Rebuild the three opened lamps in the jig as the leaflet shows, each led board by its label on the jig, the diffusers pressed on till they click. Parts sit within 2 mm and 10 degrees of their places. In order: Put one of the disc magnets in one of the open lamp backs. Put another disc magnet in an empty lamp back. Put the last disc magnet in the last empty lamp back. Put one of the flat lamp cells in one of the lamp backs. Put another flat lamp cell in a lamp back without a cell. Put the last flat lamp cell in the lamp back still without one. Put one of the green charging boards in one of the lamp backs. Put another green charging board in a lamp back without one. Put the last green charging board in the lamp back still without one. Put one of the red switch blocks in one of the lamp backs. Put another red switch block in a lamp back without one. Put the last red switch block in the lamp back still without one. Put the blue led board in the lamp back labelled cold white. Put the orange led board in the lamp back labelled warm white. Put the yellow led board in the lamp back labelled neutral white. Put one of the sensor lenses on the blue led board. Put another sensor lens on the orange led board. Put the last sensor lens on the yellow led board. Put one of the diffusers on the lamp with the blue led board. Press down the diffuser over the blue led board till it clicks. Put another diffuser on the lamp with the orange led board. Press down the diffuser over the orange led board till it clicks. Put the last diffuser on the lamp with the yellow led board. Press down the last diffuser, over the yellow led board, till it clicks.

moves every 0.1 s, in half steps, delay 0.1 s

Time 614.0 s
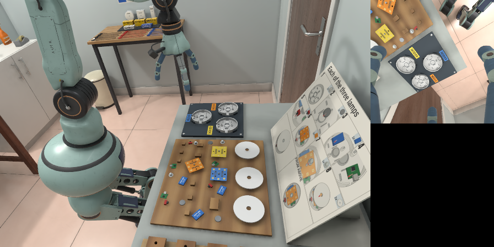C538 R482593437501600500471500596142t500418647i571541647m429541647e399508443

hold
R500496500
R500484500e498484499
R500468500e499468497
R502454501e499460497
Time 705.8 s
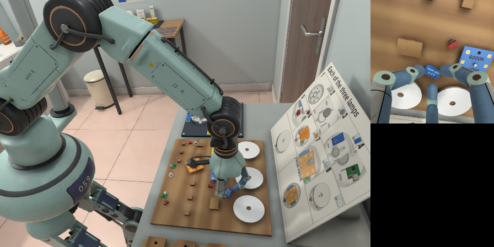C538 R510645358500600500550500587029t500478647i520511647m481511647e448524372

R500508500
R500506500
R500506500
R500506500
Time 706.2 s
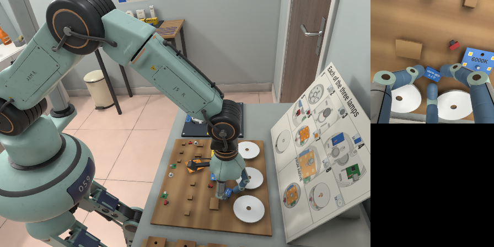C538 R510647358500600500550500587029t500478647i520511647m481511647e449525372

R500506500
R500506500
R500500500m499501500
hold
hold
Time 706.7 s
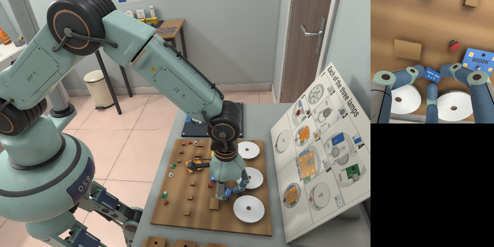C538 R510647358500600500550500587028t500478647i520511647m481511646e449526372

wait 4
Rt500505500i495498500m505497500
R500498500m509495500
Rt500505500i495497500m504498500
Rt500505500i495497500m505497500
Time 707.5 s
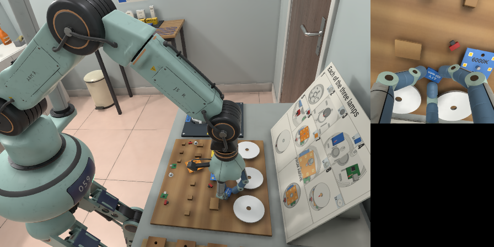C538 R510647358500600500550500587020t500482647i516510647m485508647e449525372

Rt500503500i497498500m501500500
Rt500504498i495497497m506497497
R500502500t500505497i493496496m508496496
Rt500506497i492496496m509495496
Rt500505498i491496496m509495496
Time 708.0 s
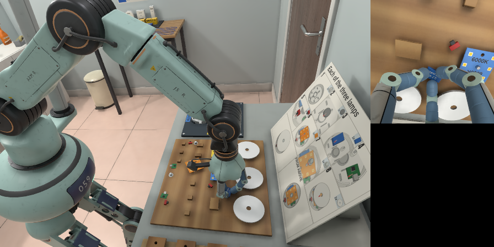C538 R510647358500600500550500587012t500487645i514507646m487507646e449525372

Ri490496495m510495495
Rt500505498i489495495m511494495
Rt500506498i488494494m512494494
R500498500t500507497i487494493m513493493
R500494500
R500488500t500505498i489496495m512495494
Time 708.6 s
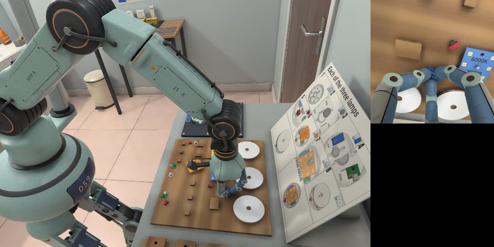C538 R510646358500600500550500587010t500489645i513506646m487505647e448525372

R500478500t500503498i491497496m510497495
R500462500
R500444504500498500500
R499430532500484500500
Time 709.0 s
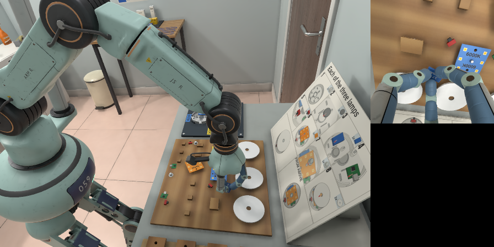C538 R510640358500600500549500587010t500489645i513506646m487505646e447522373

R497428563500466500500
R498438589500452500500
R499450603500442500500i490496495m511496495
R497456608502438501500i491497496m510497495
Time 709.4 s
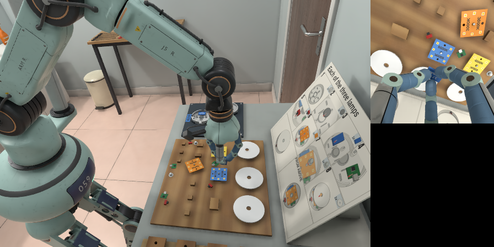C538 R510625373501600499523501597010t500489645i513506646m487505646e440513380

R498458613502438501500
R498458613500436500500t500504498i490496495m511496494
R498458611500436500500t500503499i491497496m510497495
R498458611501438503500i490497495
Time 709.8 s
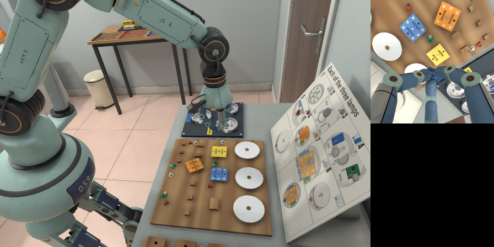C538 R509616398501600499474501597010t500489645i514506646m487505646e436508390

R497458608501438503500t500504498i489496494m512496494
R497458610502436501500t500505497i488495493m513495493
R497458608502438501500t500504498i489496495m512496494
R497458608502440501500t500505497i488495494m513495493
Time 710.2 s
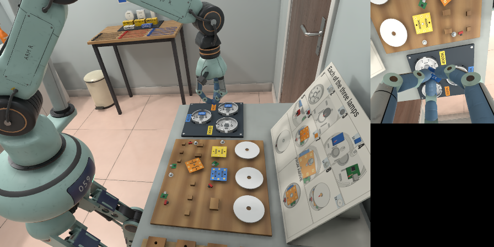C538 R508607422500600500432501574010t500489645i514505646m487505646e433507399

R498460606500440500500t500504498i489496495m512496494
R497464597500444500500t500505498i488495494
R498470583502454501500t500506497i487495493m513495493
R499476564502464501500t500504498i489496494m512496494
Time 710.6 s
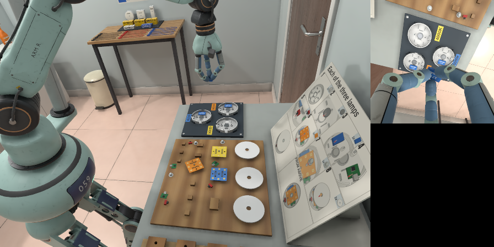C538 R508598444501600499408501538010t500489645i514505646m487505646e433508409

R499482547502474501500t500503498i490497495m510497495
R500492523500486500500t500502499i491497496
R500498506
R500500500
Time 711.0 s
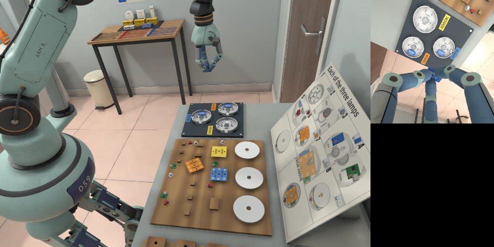C538 R508595453500600499402501522010t500489645i514505646m487505646e434510414

hold
hold
B500496500
B500488500
B500480500
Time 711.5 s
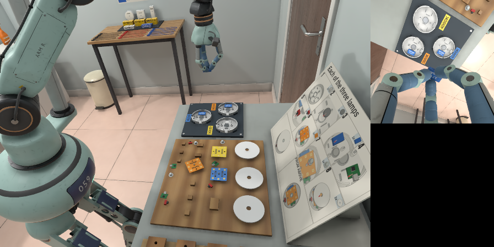C538 R508595452501600499403501522010t500489645i514505646m487504646e433510413

B499474499
B499470499
B499469499
B499472500
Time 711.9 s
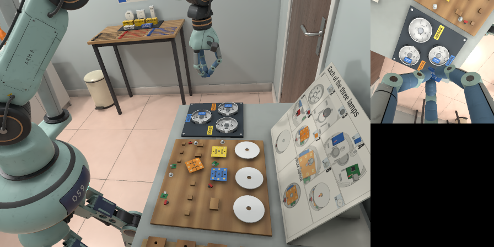C538 R505595441501600500403501523010t500489645i514505646m487504646e431510403

B500476500
B500481500
B500488500
hold
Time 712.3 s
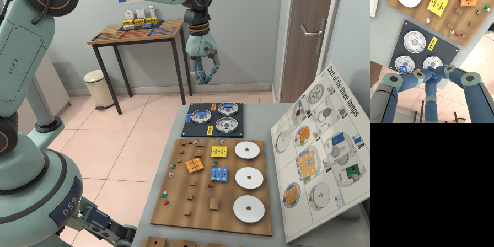C538 R503595430501600500403501523010t500489645i514505646m487504646e429510392

hold
hold
hold
hold
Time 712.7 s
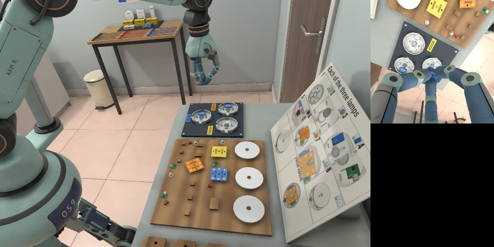C538 R503595430501600500403501523010t500489645i514505646m487504646e428510391

hold
hold
R507496503503500499500
R515500506505500498500
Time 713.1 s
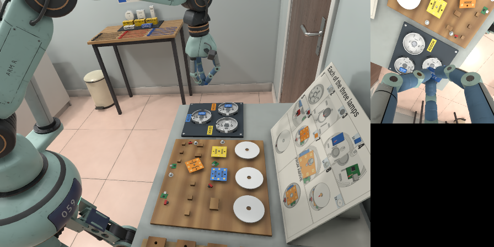C538 R503595430501600500403501523010t500489645i514505646m487504646e428510391

R526536510509500493500
R535578515512500490500
R539598517517500489500i490497495
R539604517518500487500t500504498i489496494m512496494
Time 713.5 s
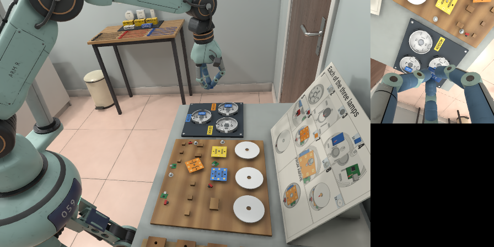C538 R508603432505600506403504523010t500489645i514505646m487504646e432514391

R539606515518500486500t500505498i488496494m513495494
R537604514518500486500t500505497i487495493m513495493
R532596512515500489500
R524582509512500492500
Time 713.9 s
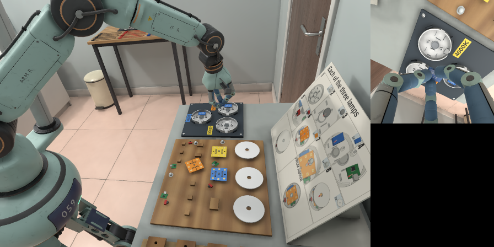C538 R517625436514597519403509523009t500490644i514505646m487504646e439523392

R512564507507500494500
R501550503
R498526499t500503499i489497495m511496494
R500508500t500502500i491498496m510497496
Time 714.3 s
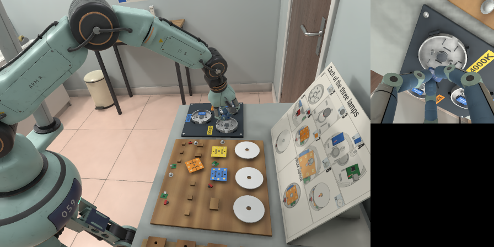C538 R521640437517596524404512524009t500490644i514505646m488504646e444532393

hold
R500500500
Rm510498495
R504500500503498499500t500501499m509498495
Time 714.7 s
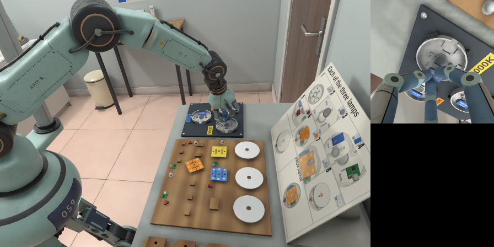C538 R521641437518596524404512524009t500490645i514505646m488504647e445532394

R508502501
R506504500i492498496
R502506501i491498496
R500508500
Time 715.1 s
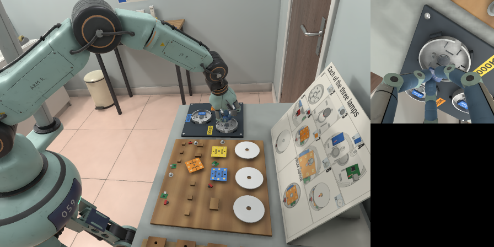C538 R522641438518595525403512523009t500490644i514505646m488504646e445533393

R500508500t500502499
R500506500
R500504500
R500504500
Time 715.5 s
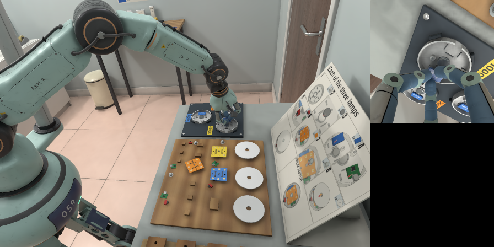C538 R522643438518595525404512523009t500490644i514505646m487504646e446534394

hold
hold
hold
R500500500500498500500
R499502502
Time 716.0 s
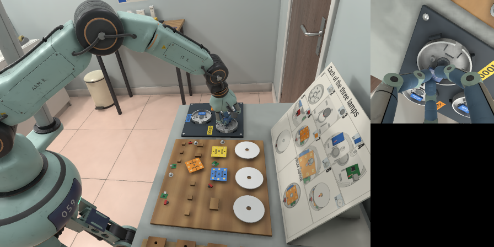C538 R522643438518595525404512523009t500490644i514505646m487504646e446534394

R499504502497498501500
R500504500
R500504500500500500500
R500504500
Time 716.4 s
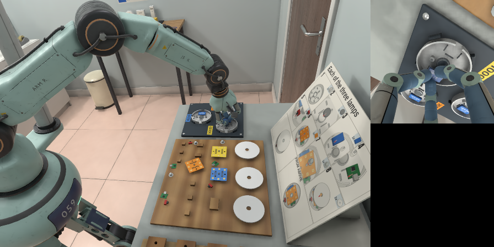C538 R522644438517596524403512522009t500490644i514505646m487504646e446535394

hold
R500502500
hold
Rt500499500i493499497m508499497
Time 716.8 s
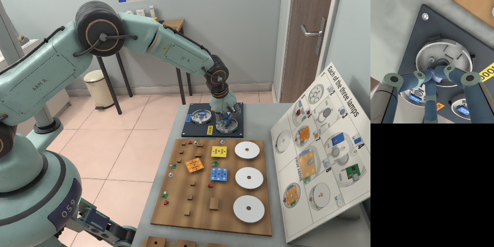C538 R522644438517595524403512522008t500491644i514505646m487504646e446535394

Rt500499500i491498496m509499496
Rt500501499i490497495m511497495
R500502500t500503499i488496494m512496494
Rt500504498i487496493m513496493
Rt500502499i487497494
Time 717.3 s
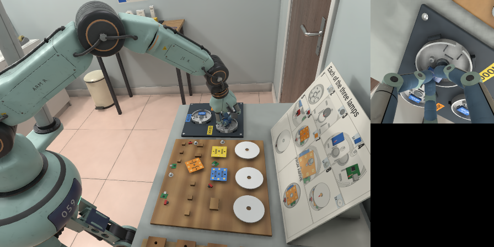C538 R522645438517595524403512522007t500492643i514504646m488502646e446535394

hold
hold
Ri488497494m513497494
Rt500499501i490498495m510498495
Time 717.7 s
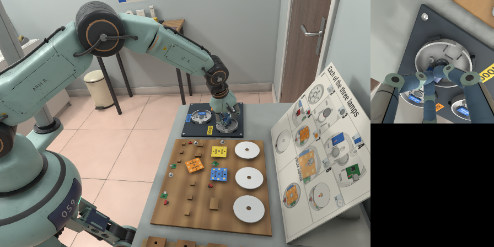C538 R522645438517595524403512522006t500494642i513503646m487501646e446535394

R500494500t500494502i495501498m504502498
R500488500497500501500t500488504i503505501m496506501
R501478503488500508500t500486503i506507501m492508501
R503468503476500517500t500490502i507507501m492509501
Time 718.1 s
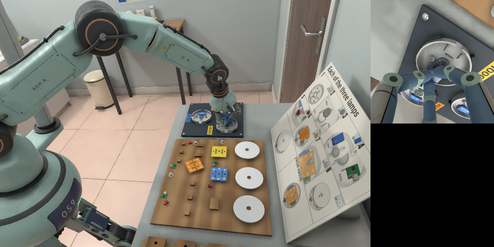C538 R522644438517596524403512522011t500488644i513505646m487503645e446535394

R503460503471500521500i504504501m496506501
R502458501471500521500
R500472500480500514500
hold
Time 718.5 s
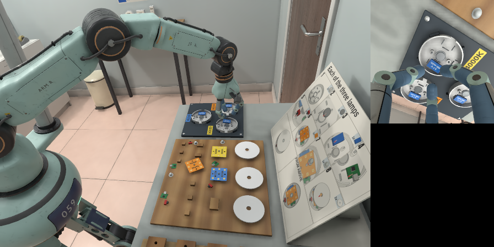C538 R522635438503600505402502520028t500478646i519511647m480511647e447542400

hold
R500500500
R499500502503500499500t500497500i502501499m498501499
R493504508510500491500
